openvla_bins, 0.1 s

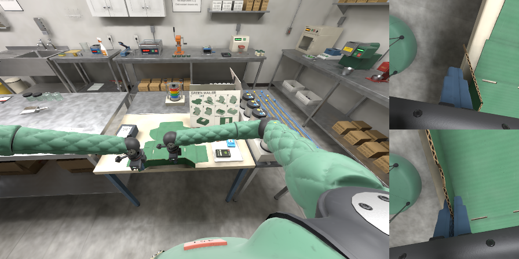R -123 202 835, 0 72 70, -7 -69 72, 3. L -314 232 778, 0 72 69, -8 -69 72, 0. Base. Camera 769, 0 -72 -69

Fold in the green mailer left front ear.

128 128 128 128 128 128 0 124 129 136 128 128 128 1 128 128 128
